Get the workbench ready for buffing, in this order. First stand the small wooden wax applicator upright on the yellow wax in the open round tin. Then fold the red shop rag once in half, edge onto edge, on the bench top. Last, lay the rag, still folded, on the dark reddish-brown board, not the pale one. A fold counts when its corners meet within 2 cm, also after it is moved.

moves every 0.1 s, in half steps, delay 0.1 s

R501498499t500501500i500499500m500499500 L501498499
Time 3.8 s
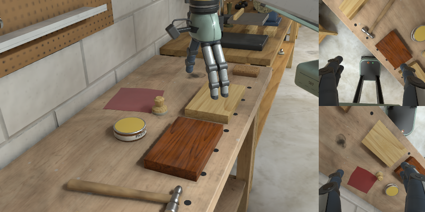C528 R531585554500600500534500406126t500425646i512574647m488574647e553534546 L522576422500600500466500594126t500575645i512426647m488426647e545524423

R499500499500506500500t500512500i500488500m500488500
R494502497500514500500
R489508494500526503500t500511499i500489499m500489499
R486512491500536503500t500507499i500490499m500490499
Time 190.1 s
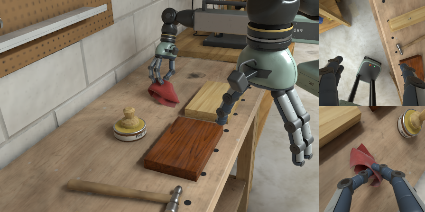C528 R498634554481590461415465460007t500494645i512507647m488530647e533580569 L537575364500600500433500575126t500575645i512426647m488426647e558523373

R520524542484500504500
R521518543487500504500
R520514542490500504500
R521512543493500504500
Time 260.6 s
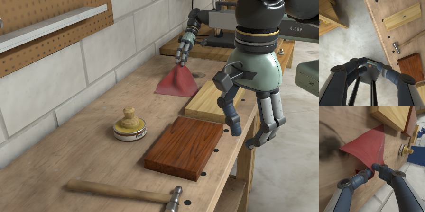C528 R518635602466570437483430431004t500493646i512508647m488521646e555590622 L533577368498600501438498578021t500520645i512482646m488482646e556525377

R494496525524500494500m500495500
R495496524524498494500m500495500
R495496524524498494500m500495500
R494496525524498494500m500495500
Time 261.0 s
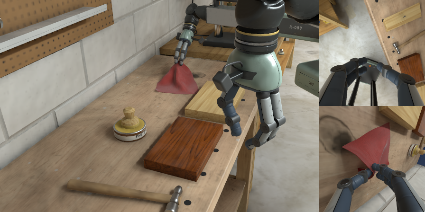C528 R517635607469580448481441421001t500493646i512508647m488516647e552585620 L533577368498600501438498578021t500520645i512482646m488482646e556525377

R494496525523498492500m500495500
R494496522521498493500m500495500
R495496518519500493500m500495500
R497496511513500496500m500495500
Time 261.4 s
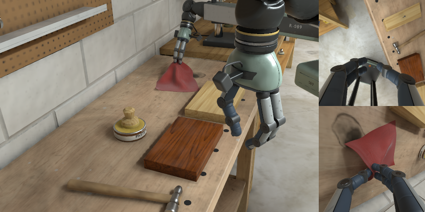C528 R516635612473587458479453414000t500493646i512508647m488510647e549581619 L533577368498600501438498578021t500520645i512482646m488482646e556525377

Rm500495500
Rm500495500
Rm500495500
R501498499m500494499
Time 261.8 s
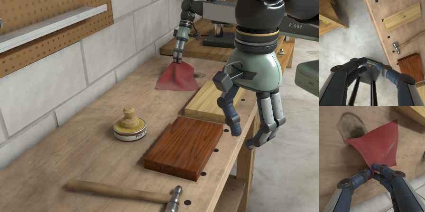C528 R515635613474588461479455413000t500492646i512507647m488506647e549581618 L533577368498600501438498578021t500520645i512482646m488482646e556525377

Rt500502499i500498499m500498499
Rt500506498i500496498m500496498
Ri500496498
Rt500511495i500492497m500492496
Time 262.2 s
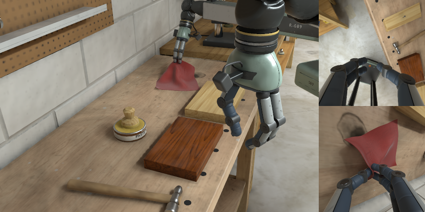C528 R516635613474588461479455413000t500493646i512507647m488506647e549581618 L533577368498600501438498578021t500520645i512482646m488482646e556525377

Rt500515492i500489495m500489494
Rm500489495
Rt500514493
hold
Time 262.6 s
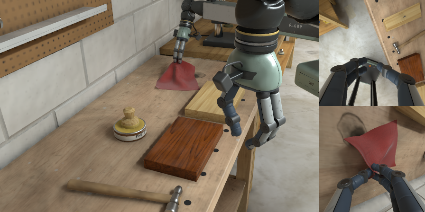C528 R516635612474588461479455413000t500494646i512506647m488505647e549581618 L533577368498600501438498578021t500520645i512482646m488482646e556525377

hold
hold
hold
hold
